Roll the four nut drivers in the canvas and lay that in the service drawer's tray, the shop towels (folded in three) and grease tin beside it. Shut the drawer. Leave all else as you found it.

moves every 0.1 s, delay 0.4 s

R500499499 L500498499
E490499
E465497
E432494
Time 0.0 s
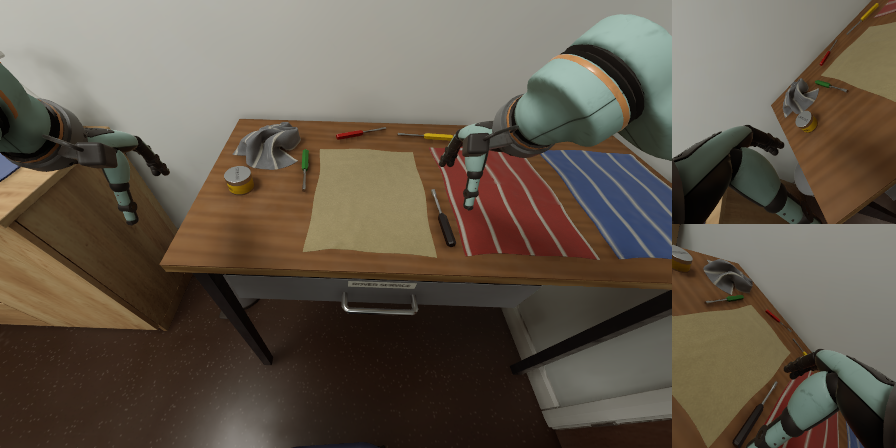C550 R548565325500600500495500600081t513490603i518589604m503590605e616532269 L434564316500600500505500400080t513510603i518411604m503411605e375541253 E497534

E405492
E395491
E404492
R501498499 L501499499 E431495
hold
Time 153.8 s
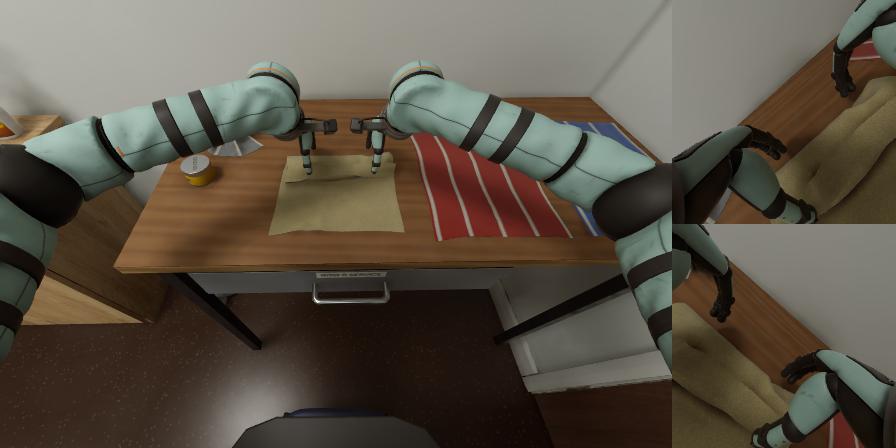C554 R520592359489599498500502600065t512501604i518578605m503578605e585554291 L486593358511599498500498400065t512499604i518422605m503421605e419549293 E500539

R500505499499500499500 L500503499499500501500
R500504499499500499500t500499500 L499502499499500501500
R500502499i500499500m500499500 L500501499t500499500i500501500m500501500
R500500499499500500500 L500500499499500500500t500497500i500500499
Rt500503500i500498500m500497500 L500499499t500492500i500503500m500503500
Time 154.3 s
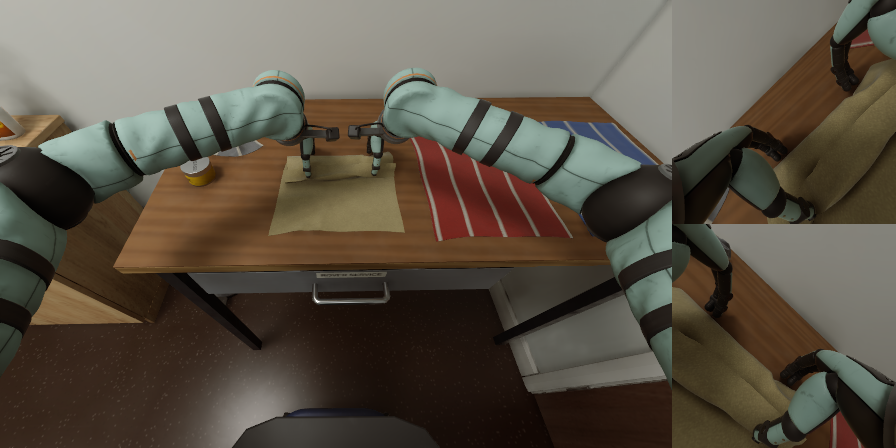C554 R521596360492600496500504600062t513503604i518577606m503577605e583555291 L486597359508600496500496400063t513498605i518423606m503423605e421551293 E500539

R500499498i500499500m500499500 Lt500498500
Rt500508500i500496500m500497500 Lt500497500
R500499498t500512500i500493500m500495500 Lt500494500i500505500m500503500
R500499498t500511500i500493500 Lt500493500m500503500
R500499498t500510499i500493500m500493500 Lt501490500i500507500m500505500
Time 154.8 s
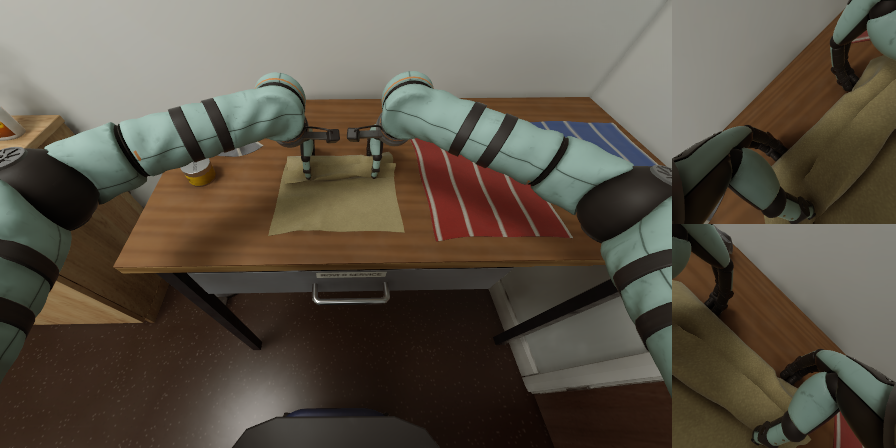C554 R521598360493600494500506600060t513504604i518576605m504576605e583556292 L485598359507600494500494400056t513494605i518425606m503425605e421551293 E500539

R500499498499500500500t501509499i500493500m500493500 L500499499499500500500t501490499i500507500m500506500
R500499498t501508499i500492500m500493500 Lt500491498i500507499m500506499
R500499498t501509499i500492499m500494500 Lt500491498i500507499m500506499
R500499498t500509499i500493499m500494500 Lt500492499i500507499m500506500
Rt500508499i500494499m500494500 L500498498t500493499i500506499m500505500
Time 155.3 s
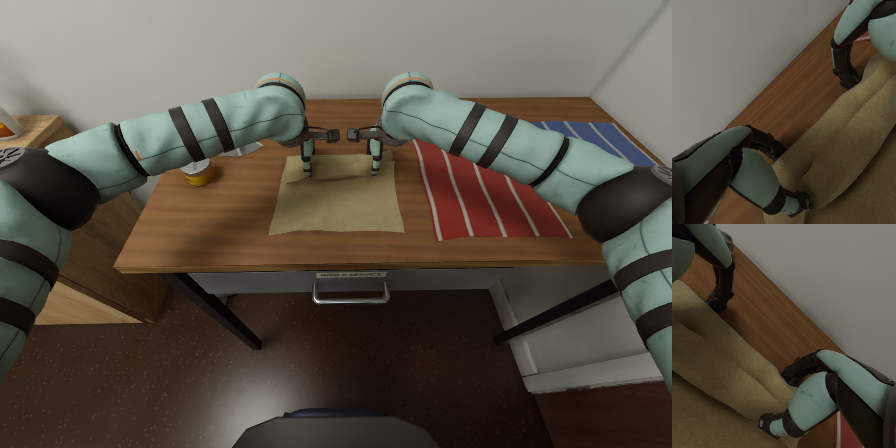C554 R521598359493600494500506600043t513514604i518569606m504571605e583556292 L485598359507600494500494400044t513487605i518431606m504429605e421551294 E500539

Ri500494499m500495499 Li500506499m500504500
Rt500505499i500495499m500495499 Lt500494499i500506499m500504499
R500498498m500497500 Lt500495500i500505500m500504500
Rt500499500i500499500
Rt500496501i500502501m500501501 Lt500497500m500502500
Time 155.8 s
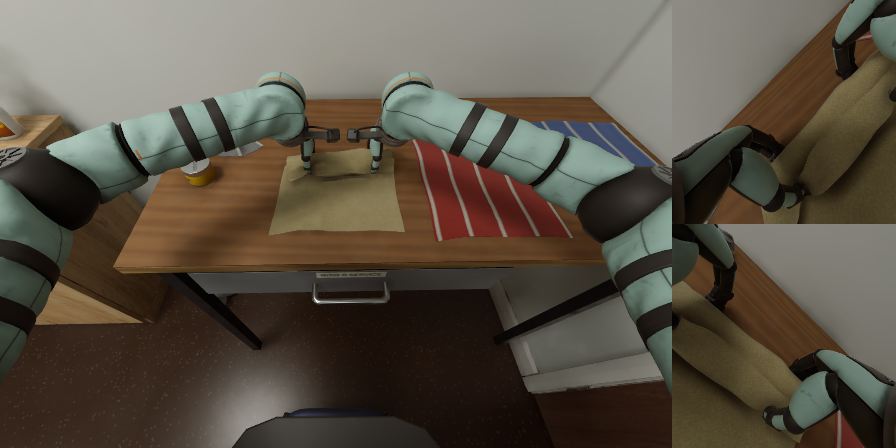C554 R521598359493600493500507600024t513524603i518559605m504561605e583556291 L486598359507600493500493400026t513477603i518439605m504438605e421551293 E500539

Rt499493501i500503501 Lt500499500m500502500
Ri500503501m500502500 Lt500501500i500502500
Lt500502500i500501500
Rm500501500
Lt500502500
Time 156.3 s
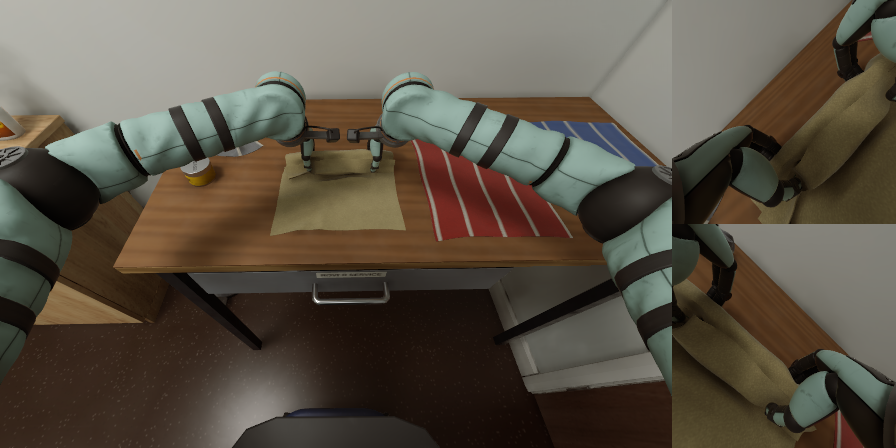C554 R521598359493600493500507600023t513523604i518558605m504559605e583556291 L485598359507600493500493400018t513473603i518443605m504442604e421551294 E500539

Lt500502501i500499501
hold
Li500499500
hold
Rt500501500i500498500m500498500 Li500501500m500500501
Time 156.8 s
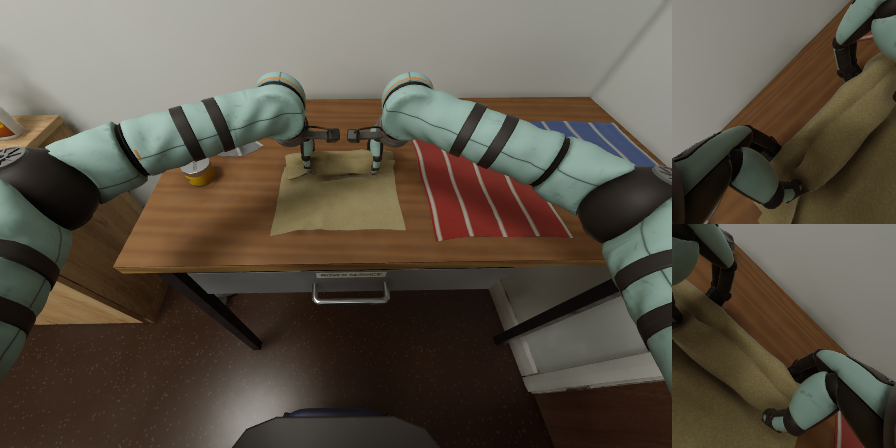C554 R521598358493600493500507600029t512519604i518560605m504560605e583556291 L485598359507600493500493400020t513476603i518443605m504443605e421551293 E500539

R500498498502500500500t501503500i500497500m500499500 L500498499502500500500t500501500
R500497498505500501500t500502500m500499500 L500497499505500499500i500501500
R500497497507500502500 L499497498507500499500
R500497497508500501500t500505499i500496499m500498500 L499497498508500499500t500501500
R500497497509500501500t501506499i500495499 L500497497509500499500
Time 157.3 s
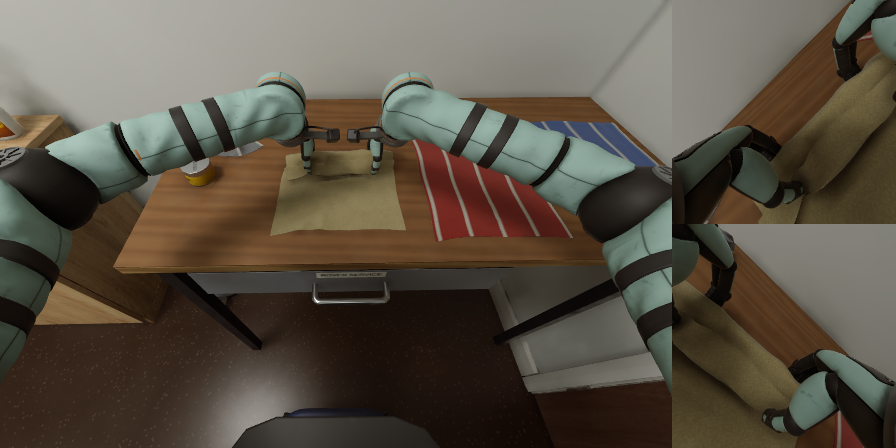C554 R521598358493600495500506600027t513520604i518559605m504559605e583556291 L486598359507600495500495400022t513477604i518442606m504443605e421551293 E500539

R500497497510500501500m500498500 L500497497510500499500
R500497497511500500500t500504499m500498499 L500497497511500500500e494503498
R500497497511500500500i500498500m500498500 L500498496511500500500
R500497496511500500500t500503500 L500498496511500500500
R500497496512500500500i500497499e505505496 L500497496512500500500
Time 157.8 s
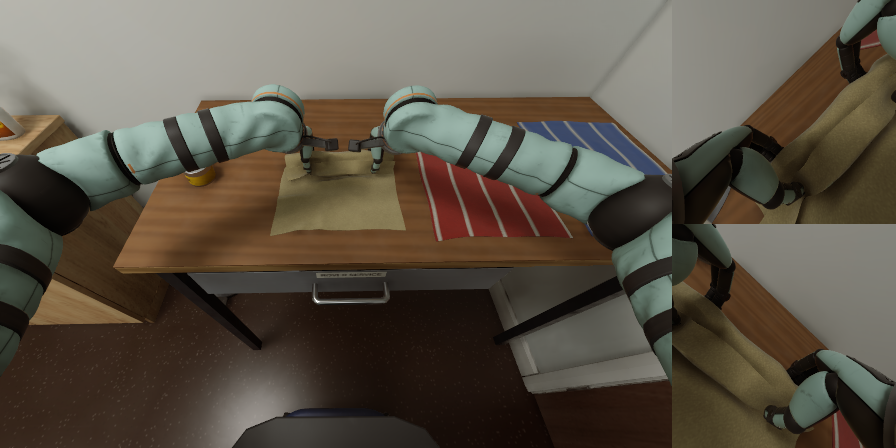C554 R521597358491599509500491600019t513525604i518555605m504557605e588558289 L485597359509599508500508400023t513478604i518443605m504443606e417553292 E500539

R499498496511500500500t500503500m500498500 L500497496511500500500
R499498496510500500500 L500498496510500500500
R500498496510500500500t500501500 L500498496510500500500
R500498496511500500500i500499500 L500498496511500500500
R500498496510500500500t500499500 L500498496510500500500
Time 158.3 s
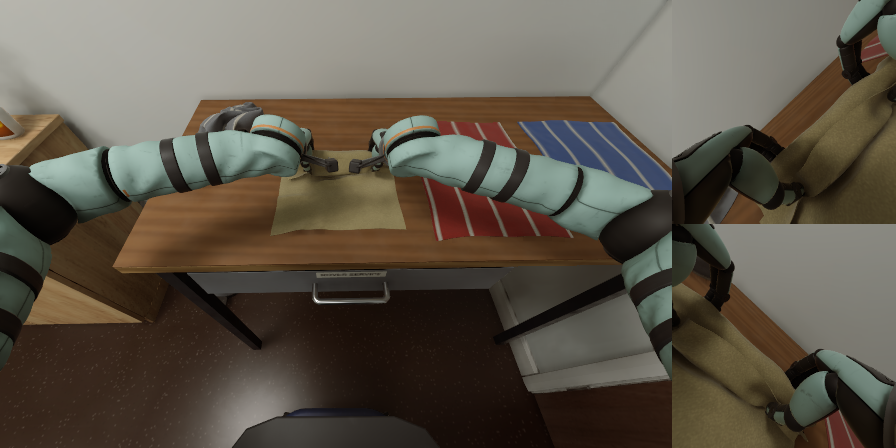C554 R521596358491595530500470595015t513527604i518553605m504556605e592561287 L485596358509595530500530405023t513478604i518443605m504443606e413556290 E500539

R500497496509500500500t500498500i500501501 L500498495509500500500m500501500
R500498496507500500500 L500498496508500500500
R500498497505500500500 L500499497505500500500
R500499498503500500500
L500498499501500500500
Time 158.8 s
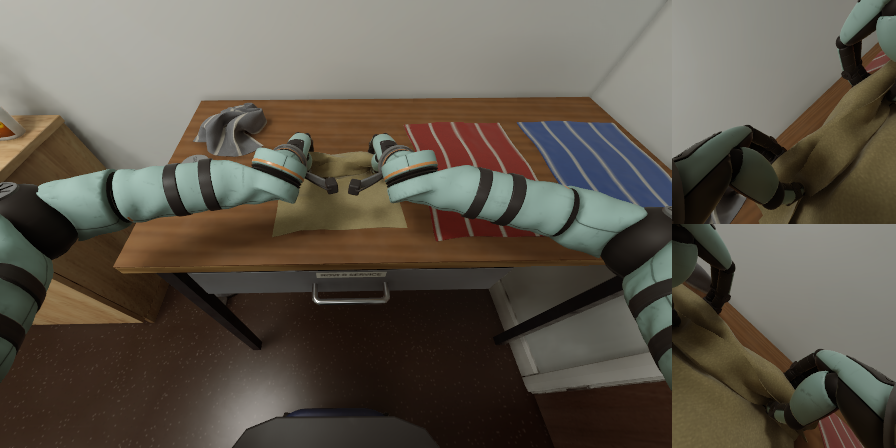C554 R521595357491588547500453588013t513527604i518552604m504554605e594567284 L485595357509588547500547412023t513478604i518443605m504443606e411561289 E500539

L500498499
Rt500499501
Lm500499500
R500497498499500500500i500501500m500501500 L500498498499500500500
R500497497497500500500t500498500i500503500m500502500 L500498497497500500500t500501500i500499500m500498500
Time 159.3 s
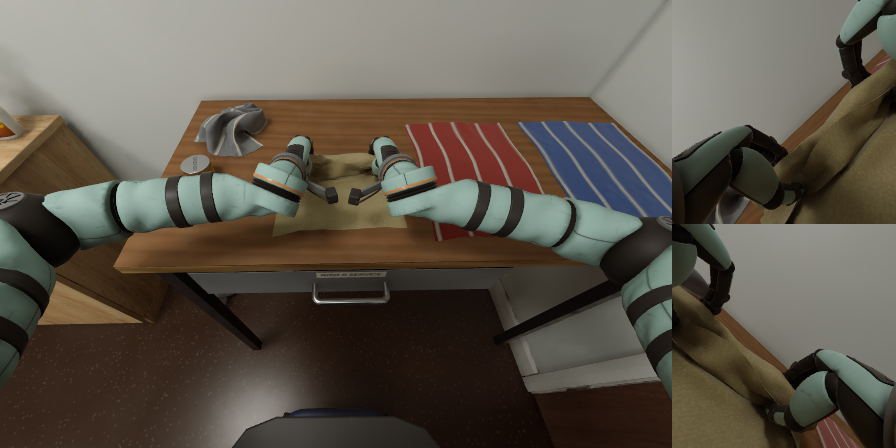C554 R521595356491585553500447585016t513525604i518553605m504554605e594568284 L485595357509585553500553415022t513478604i518443605m504444605e411562288 E500539

R500497495495500500500t500497500i500504500m500503500 L500497496495500500500
R500496494494500500500t500498500 L500496494493500500500t500502500i500498500m500498500e500492502
R500496495493500499500t500496500i500504500m500504500 L500496494493500500500e500490503
R500497495492500499500t500498500 L500496494493500500500t500502500i500498500m500498500
R500497495492500500500t500497500i500503500m500503500e499491503 L499496495493500500500
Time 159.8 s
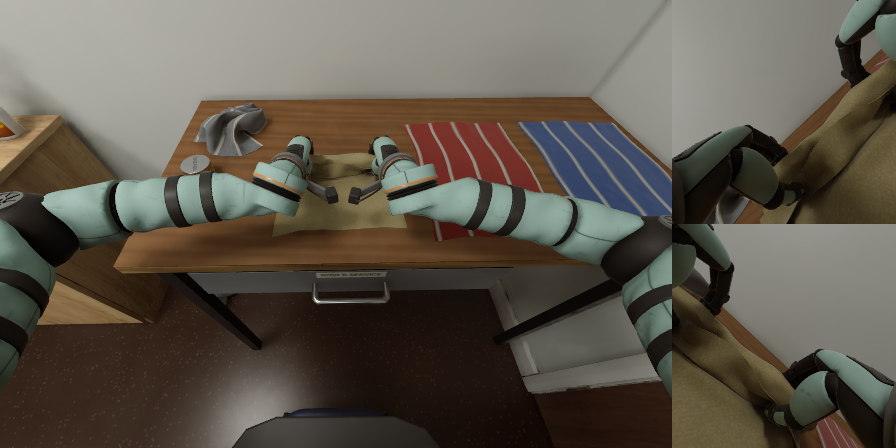C554 R521595355491586550500450587019t513524605i518555605m504555605e594567284 L485595356509586550500550413023t513479604i518443605m504443606e411562288 E500539

R500496494493500500500t500498500e499490502 L499497495493500500500t500502500i500498500m500498500
R500496494493500500500t500497500i500502500m500502500 L500497495493500500500t500502500i500498500
R500497495493500500500i500502500m500502500 L500497495493500500500t500503500i500498500m500498500
R500498496493500500500t500497500i500503500m500503500 L500497496492500500500i500498500m500498500
R500497496493500500500 L500497496492500500500t500502500i500498500m500498500
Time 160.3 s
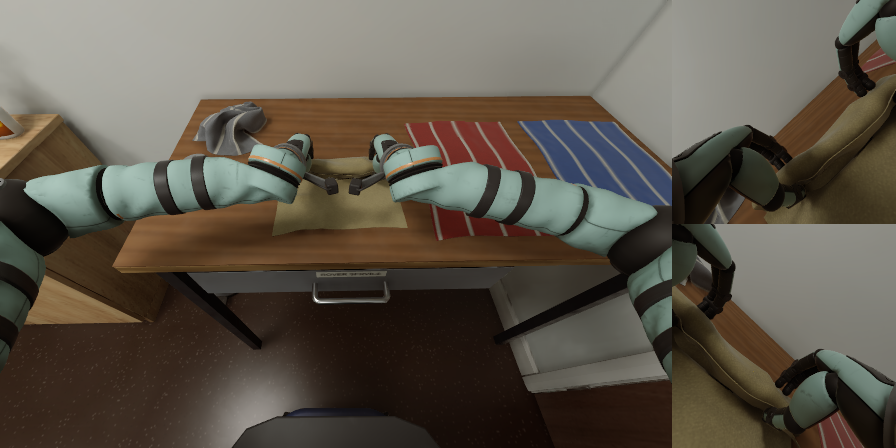C554 R521594352491592538500462593027t512520605i518560605m504560605e594563285 L485594353509592538500538408028t512481604i518440605m504440606e411557289 E500539

R500497496493500500500t500497500i500502500m500502500 L500497495493500500500t500502500i500498500m500498500
R499497495493500500500i500502500m500502500 L500497495494500500500t500502500i500498500m500498500
R499497495493500500500t501498500 L500497496494500500500t501502500i500498500m500498500
R500496496494500500500t501498500i500502500m500502500 L500497496493500500500t501502500i500498500m500498500
R500496496494500500500t500498500m500502500 L500496496493500500500t500502500i500498500m500498500
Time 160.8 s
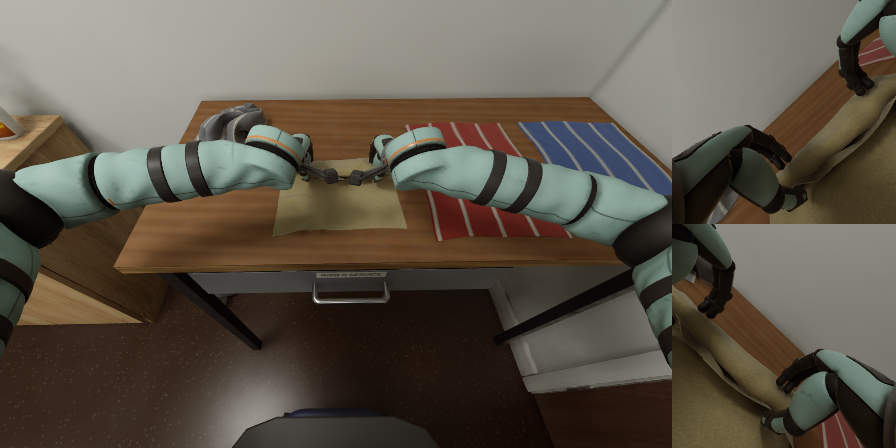C554 R521594350491596525500475597034t512516605i518563605m504563605e593560286 L485594351509596525500525403034t512484604i518437605m504437606e411554290 E500539

R500497496494500500500t500498500i500502500 L500496496494500500500t500502500
R500497497495500500500 L500497496495500500500
R500497497496500500500 L500497497497500500500
hold
hold
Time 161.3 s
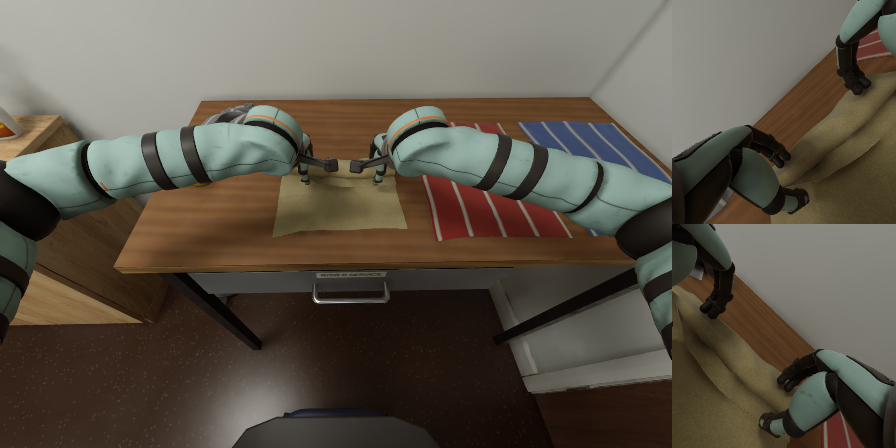C554 R521593348491599513500487599040t513513605i518565605m504566605e593557287 L485593349509599513500513401039t513487604i518434605m503434606e412551290 E500539

hold
R500496500501500500500t500499500i500501500m500501500 L500496499t500501500i500499500m500499499
R500493501t500497500i500502500m500503500 L500494500501500500500t500502500i500498500m500498499
R500492501501500500500 L500492502
R500493502501500500500i499502500 L500492503501500500500t500502500i500498500m500498500
R500495504t500497500i499503500m500503500 L500495503500500500500t500504500i500496500m500497500
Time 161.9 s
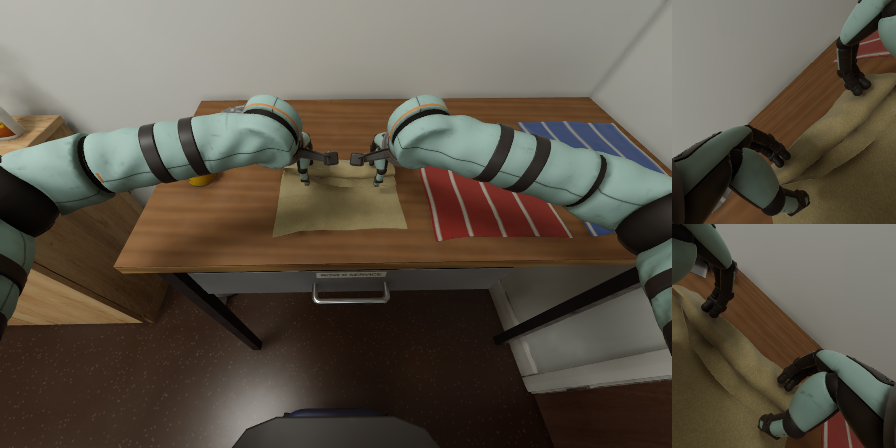C554 R521593347491599508500492600041t513513605i518566605m504566605e592556287 L485593348509599509500509400041t513487604i518434605m503434606e412550290 E500539

R500497505498500500500 L500498504498500500500t500503500i500498500
R500499507496500500500t500495500i500505500m500505500 L500499507496500500500t500506500i500494500m500494500
R499499508495500500500t500498500i500502500m500502500 L499499508495500500500t500502500i500498500m500498500
R500498508495500500500t500494500i500506500m500506500 L499498508495500500500t500506500i500494500m500494500
R500498508495500500500t500497500i500502500m500502500 L500498507495500500500t500502500i500498500m500498500
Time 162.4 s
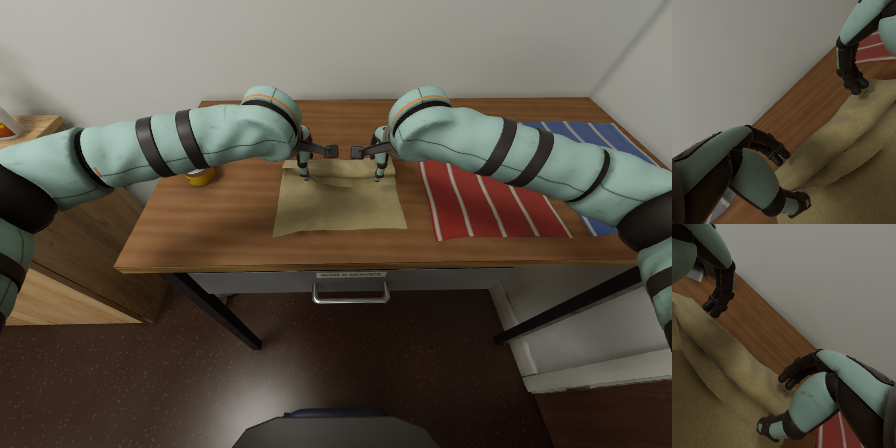C554 R521590349491599509500491600048t512509605i517570605m504570605e591555288 L485590350509599509500509400047t512491604i518430605m503431605e413549291 E500539

R500499506496500500500t500494500i500505500m500505500 L501498505496500500500t500506500i500495500m500494500
R500498503497500500500 L500498503497500500500
hold
R500498499
Ri500501500
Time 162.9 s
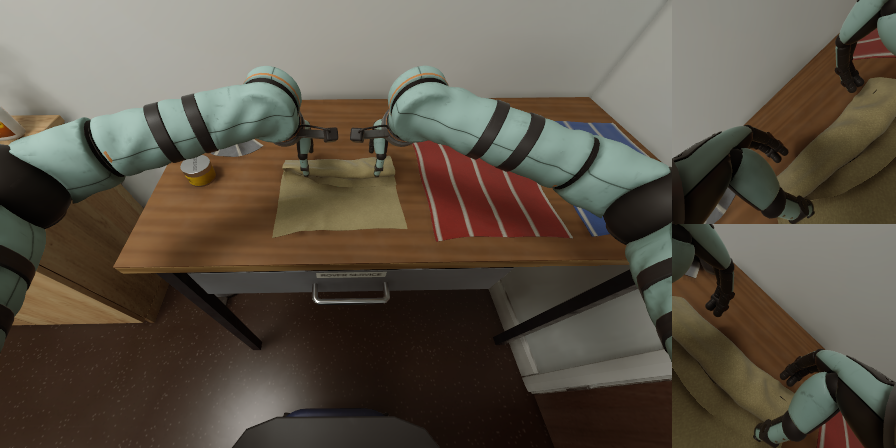C554 R521590354491600499500501600059t512504605i517575605m503575605e587554290 L486590354509600499500499400059t512496604i518425605m503425605e417548292 E500539

hold
R500499499m500501500 L500499499t500499500m500501500
R500502500500500499500 L500501499
R500504501499500499500t500499500i500501500m500501500 L500504499499500501500t500498500i500502500m500503500
R499506502498500499500 L500507500498500501500t501495500i500503500m500502500
R499508502 L500508500498500501500t500498500i500502500m500502500
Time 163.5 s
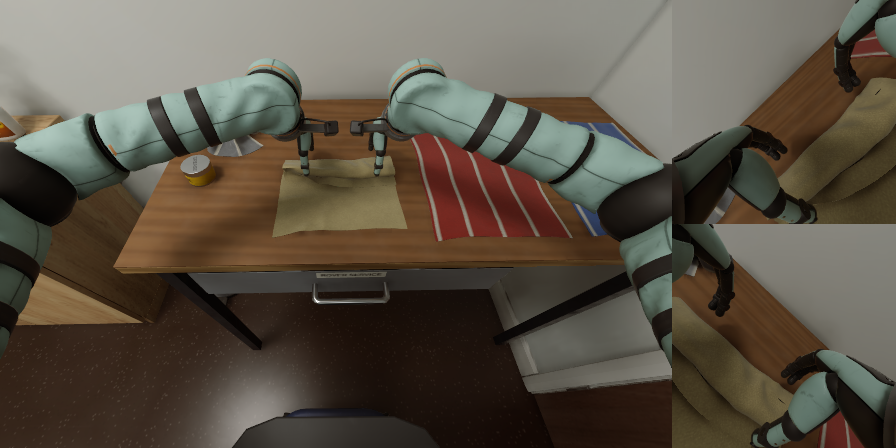C554 R521590355491600497500503600066t512500605i517579605m503578605e587554290 L485590355509600497500497400066t512500604i518422605m503421605e417548293 E500539

R500507501499500499500 L500507500t500497500i500502500
R501506500 L500505500t500499500i499500500
R500505500t501504500i500497500m500498500 L500505500500500500500t500499500i500501500m500501500
R499504500t500502500i500498500 L500505499499500500500i500499500
R500503499t500503500 L500503499i500501500m500502500
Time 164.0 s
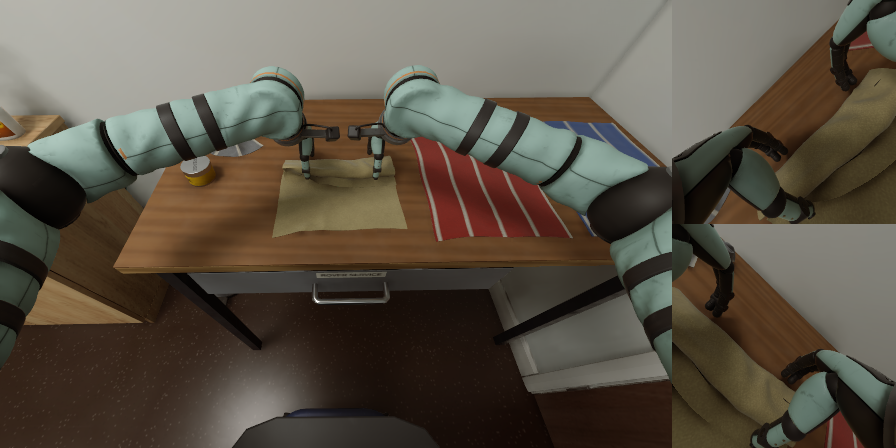C554 R521595356493600494500506600068t512499605i517579605m503579605e585555291 L486595355507600495500495400060t513496604i518424605m503424605e419550293 E500539

R500502499t500507500i500495500m500496500 L500502499t500499500i500502500m500503500
R500500499499500500500t500501500i500499500m500499500 Lt500496500m500501500
Rt500506500i500496500m500497500 L500499499499500500500t500498500m500502500
R500498497t500509500i500494500m500495500 L500498498t500498500i500501500
R500499497499500500500t500507500i500495500m500496500 Lt500494500i500504500m500503500
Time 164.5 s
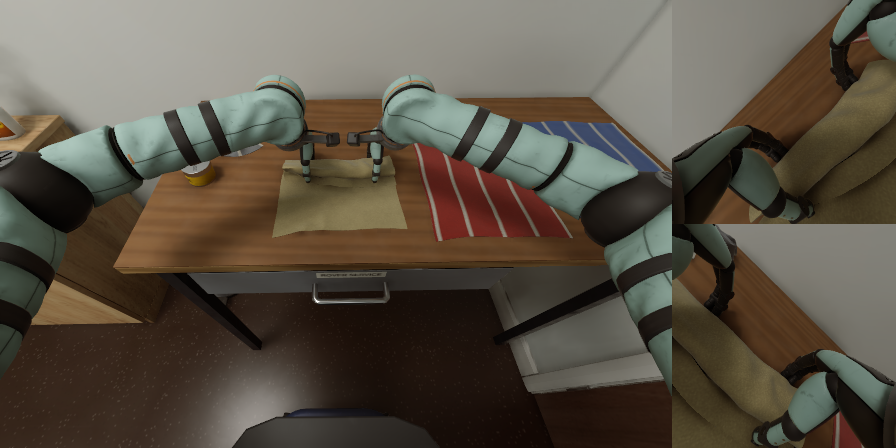C554 R521598356493600494500506600061t513503605i517577605m503577605e584557291 L486598355507600494500494400057t513496604i518425605m503426605e419552293 E500539

R500499497t500509500i500493500m500495500 L499498497499500500500t500490500i500507500m500504500
R500498496499500500500t501509499i500493500m500494500 Lt501489499i500508500m500505500
R500498496t501509499i500493500m500493500 L500498497499500500500t501490499i500508500m500505500
R500498496499500500500t500508498i500492499m500493499 L500499496t500491499i500508499m500506500
R500499496498500500500t500507499i500493499m500493500 L500499496499500500500t500492499i500508499m500505500
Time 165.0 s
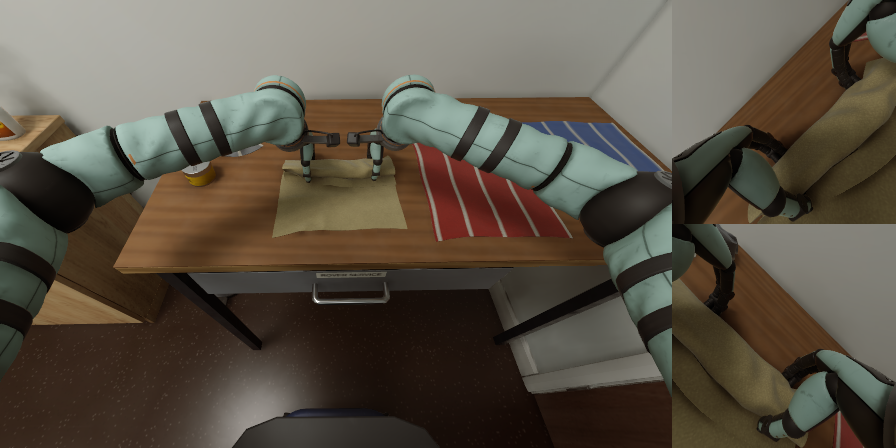C554 R521598356493599493500507600046t513512605i517569605m503572605e584557291 L485598355507599492500492400047t513489604i518429605m503429605e420552293 E500539

R500498496t500506499i500493499 L500499496t500492499i500508499m500505500
R500498496499500500500t500507499i500494499m500495500 L500499496499500500500t500491498m500505499
R500498496499500500500t500506499i500494499m500496499 L500499496499500500500i500507499
R500498496499500500500t500506499m500496499 L500498497499500500500t501492498i500506499m500505499
R500498496499500500500t500505499i500495499 L500498497499500500500t501494499i500505499m500504500
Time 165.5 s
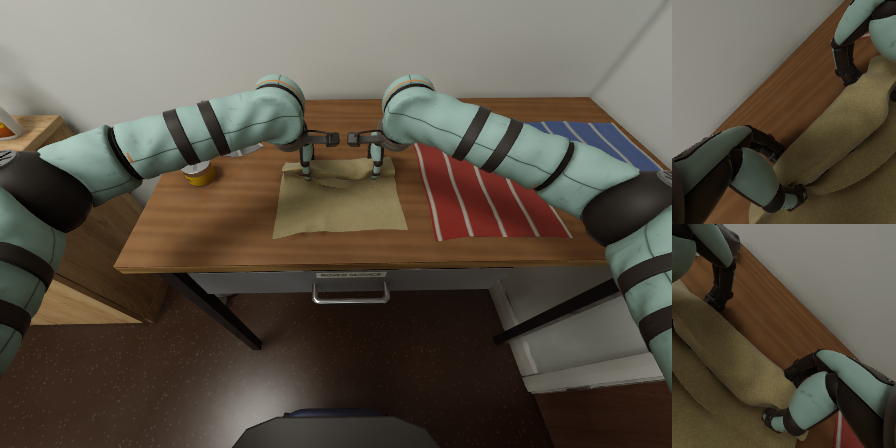C554 R521598354493599490500510600027t513522604i517560605m504562605e585557291 L485598354507599490500490400033t513482604i518436605m503436605e419551293 E500539

R500498496499500500500t500505499m500497500 L500498497499500500500
R500498497i500496499m500497500 L500498497t500496500i500504500m500503500
Ri500496500 Lt500496500i500504500
R500499498i500497500 Lt500496500i500504500m500503500
Rt500502500i500498500m500498500 Lm500503500
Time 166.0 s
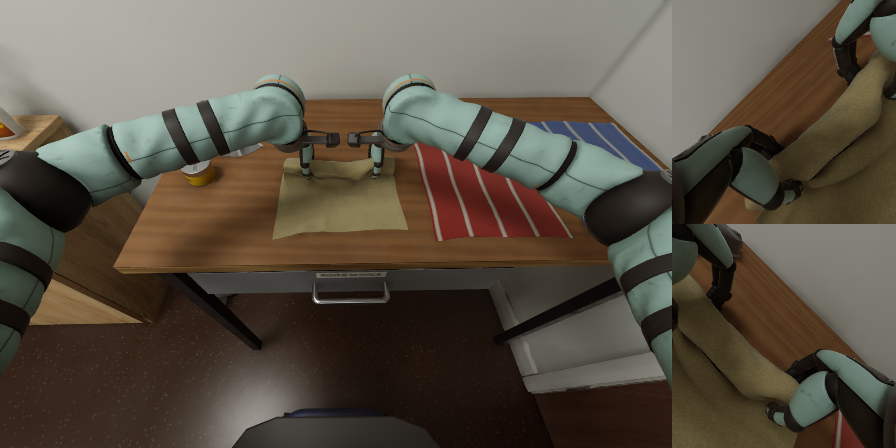C554 R521598352493599488500512599017t513527603i517555604m504557604e585556291 L485598352507599488500488401019t513474603i518443604m504442604e419551293 E500539

Rt500501500i500499500 Lt500497500
R500498499t500500501m500499500 Lt500498500i500501500
Rt500499500 Lt500499500
Rt500499500i500500501 Lt500499500m500502500
Lt500501500i500500501
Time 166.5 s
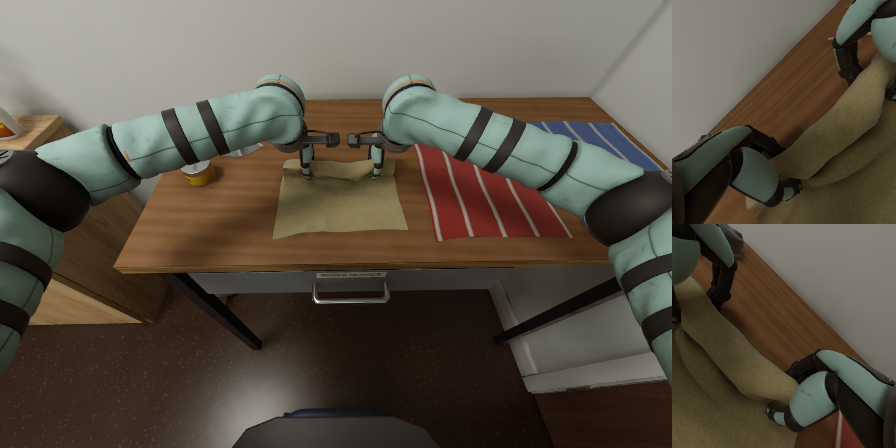C554 R521598352493599488500512599017t513526603i518555605m504556605e585556291 L485598352507599488500488401016t513473604i518446605m504443605e419551293 E500539

Li500499500
hold
hold
Rt500499501m500499501
hold
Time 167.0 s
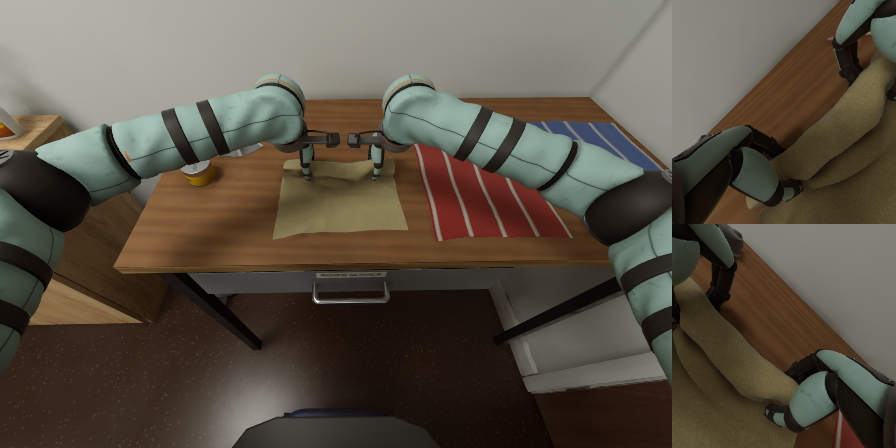C554 R521598352493599488500512599018t513524604i518555606m504556605e585556291 L485598352507599488500488401018t513475604i518445605m504444605e419551293 E500539

hold
Rt500501500m500499500
Ri500499500 L500498498501500500500
R500498498503500501500m500499500 L500498498504500500500
R500497497507500501500 L499497497507500499500t500501500
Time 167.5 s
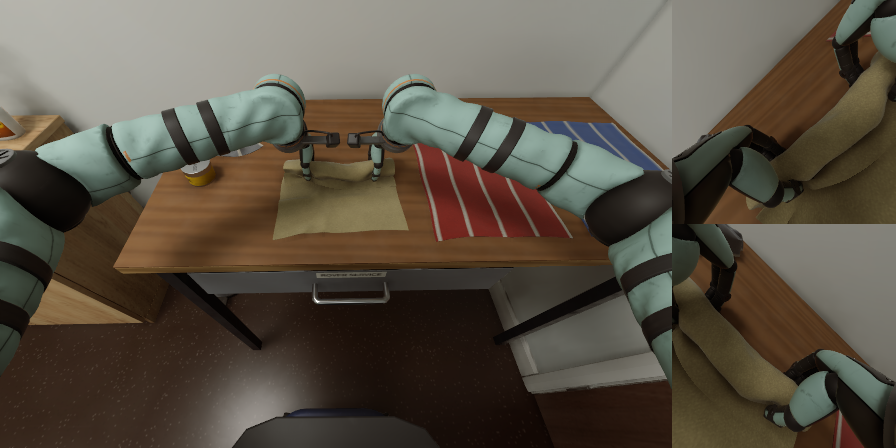C554 R521598352493599488500512599019t513523605i518555606m504555606e585556291 L485598352507599488500488401018t513475604i518445605m504445605e419551293 E500539

R500496496511500501500t500500499i500500499m500500499 L499496497510500499500m500499500
R500496496513500501500t500498500i500502500m500502500 L499496497512500499500t500502500i500499500
R500496496512500501500m500503500 L500497496513500499500t500502500i500498500m500498500
R500497497512500501500i500502500m500502500 L500497496513500500500m500499500
R500498497513500500500e507506496 L500497496513500500500e495504498
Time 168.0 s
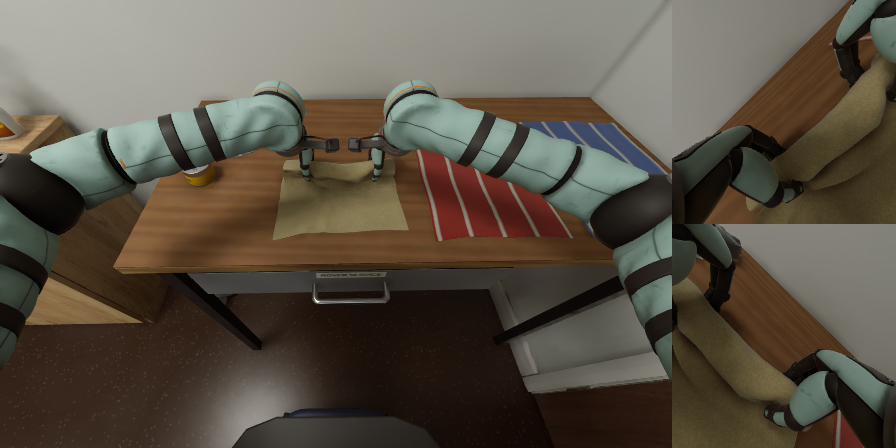C554 R521597352492600498500502600018t513524604i518554606m504555606e588557289 L485597352508600498500498400019t513476604i518445605m504445605e416552292 E500539

R500497496514500500500 L500498496513500500500
R499497495513500500500 L500497496513500500500
R499497496512500500500 L500497496512500500500
R500497496512500500500 L500497496512500500500
R500498495512500500500 L500498495511500500500
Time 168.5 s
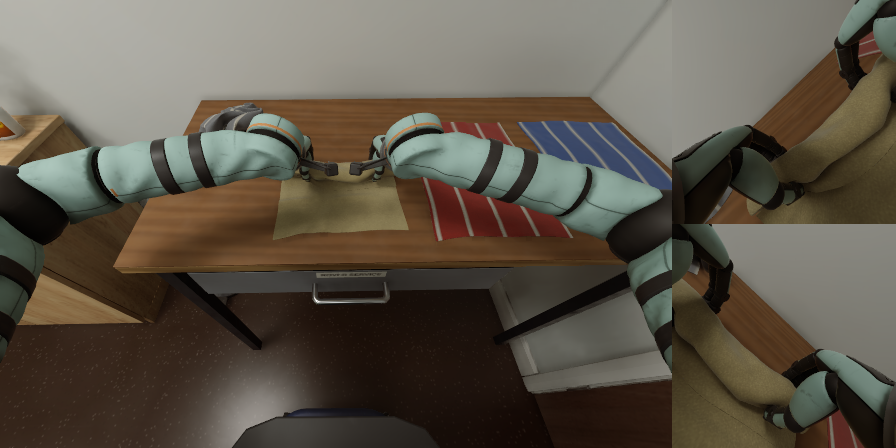C554 R521596351491597522500477597023t513522605i518557605m504557605e593561286 L485596351509597523500523403022t513478604i518443605m504443605e412554290 E500539

R500498495511500500500 L500498495511500500500
R500498496510500500500 L500498496510500500500
R500498496507500500500 L501498496507500500500
R500498495504500500500t500499500 L500498495504500500500t500501500
R500498495501500500500 L500498495501500500500
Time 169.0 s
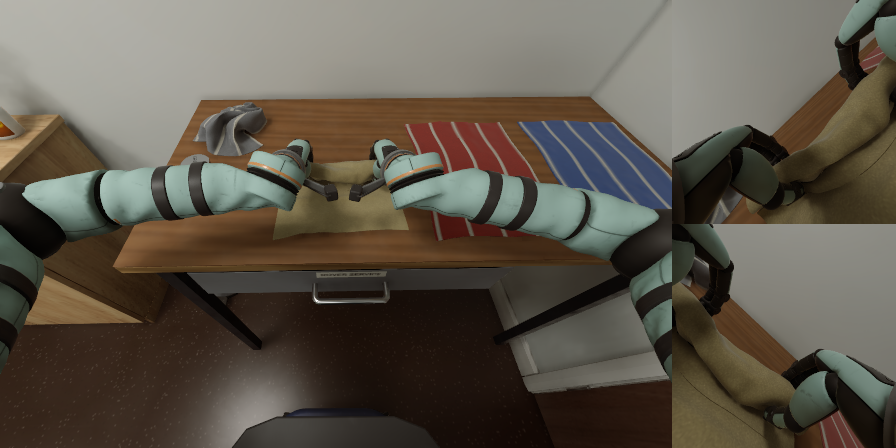C554 R521595350491590543500456590023t513522605i518557605m504557605e595566284 L485595350509590543500544410022t513478604i518443605m504443605e410560288 E500539

R500498496498500500500t500498500i500501500m500502500 L500498496498500500500t500502500i500499500m500498500
R500497496495500500500 L500497496495500500500
R500497495493500500500t500497500i500503500m500503500e499491503 L500496495494500500500t500503500i500497500m500497500
R500496495493500500500i500502500 L500496495493500500500
R500496495493500500500t500497500i500503500m500503500 L500497495492500500500t500503500i500497500m500498500
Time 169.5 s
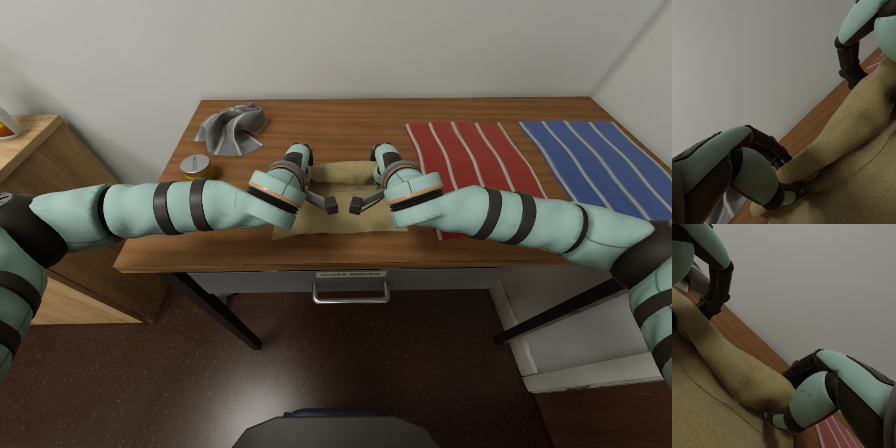C554 R521594349491587548500452587024t512521605i518557605m504557605e596568283 L485595349509587548500548413024t513479604i518443605m504443605e409562287 E500539

R500497495492500500500m500502500 L500498495492500500500e501490503
R500497494491500500500t500497500i500502500m500503500 L500497494492500500500t500503501i500497501m500498500
R500496494491500499500 L499496494491500500500m500498500
R499496494491500499500t500498500i500502500m500502500 L499496494490500500500t500502500i500498500m500498500
R499497493491500500500 L500496493491500500500
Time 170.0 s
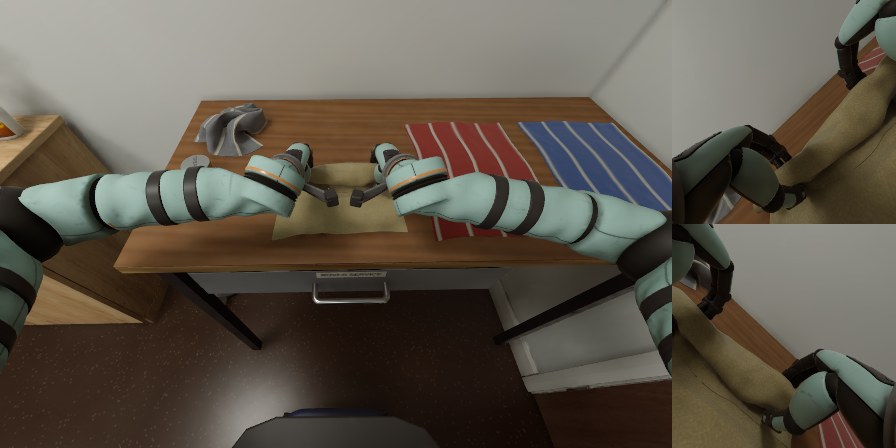C554 R521594346491593534500465594032t512517604i518562606m503562605e596564284 L486594346509593535500535406031t512482604i518439605m503439605e409558288 E500539

R500497493491500500500t501498500m500501500 L500497493491500500500t500501500i500499500m500499500
R500497493491500500500 L500497493492500500500
R500497493492500500500m500501500 L500497493492500500500t501501500m500499500
R500497492492500500500 L500498492492500500500
R500497491492500500500i500501500 L500498491492500500500
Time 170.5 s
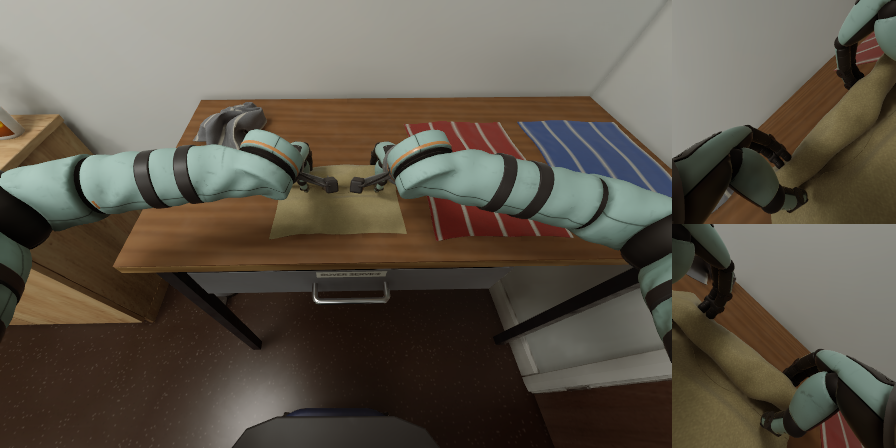C554 R521593342491598518500482598037t512515604i518564606m503564605e595560285 L485593342509598518500518402036t512485605i518436605m503436605e409553289 E500539

R500497492493500500500 L500497492492500500500t500501500
R500497493494500500500 L500497493494500500500
R500497495495500500500 L500497495496500500500
R500496497 L500496496
R500494498500500500500 L500493498
